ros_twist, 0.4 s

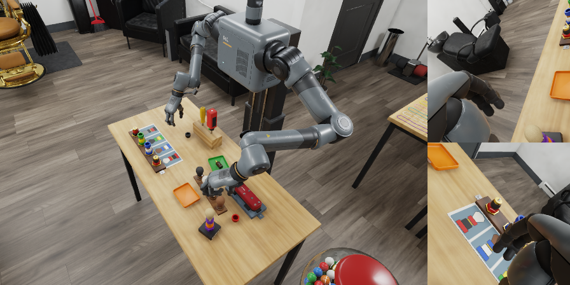R 319 -228 143, -11 -2 -99, 94 32 -11, 52, tips 17 12 123, 27 81 125, 6 81 124, -13 41 67. L 469 370 288, 0 0 -100, -76 65 0, 58, tips 17 -10 124, 27 -84 125, 6 -85 125, -13 -40 66. Base. Camera 813 811 1064, -42 -59 -69, -82 57 1

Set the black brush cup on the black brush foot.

right_twist: {linear: {x: -0.091, y: 0.034, z: -0.054}, angular: {x: 0.00, y: -0.03, z: 1.21}}
right_gripper: {position: 0.052}
right_thumb: {thumb_x: 0.000, thumb_y: 0.000, thumb_z: 0.000}
right_index: {index_x: 0.000, index_y: 0.000, index_z: 0.000}
right_middle: {middle_x: 0.000, middle_y: 0.000, middle_z: 0.000}
right_ring: {ring_x: 0.000, ring_y: 0.000, ring_z: 0.000}
left_twist: {linear: {x: 0.000, y: 0.000, z: 0.000}, angular: {x: 0.00, y: 0.00, z: 0.00}}
left_gripper: {position: 0.058}
left_thumb: {thumb_x: 0.000, thumb_y: 0.000, thumb_z: 0.000}
left_index: {index_x: 0.000, index_y: 0.000, index_z: 0.000}
left_middle: {middle_x: 0.000, middle_y: 0.000, middle_z: 0.000}
left_ring: {ring_x: 0.000, ring_y: 0.000, ring_z: 0.000}
cmd_vel: {linear: {x: 0.000, y: 0.000}, angular: {z: 0.000}}
